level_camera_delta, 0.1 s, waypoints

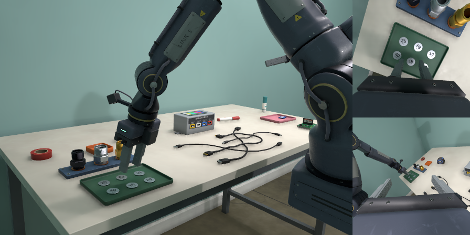R 320 -2 927, -94 26 -24, -13 38 91, 110. L -105 272 677, -23 96 14, 51 0 86, 41. Camera 1136, 1 22 98, 100 -3 0

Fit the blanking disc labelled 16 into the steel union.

R500500499500500500500 L501505500500500500500
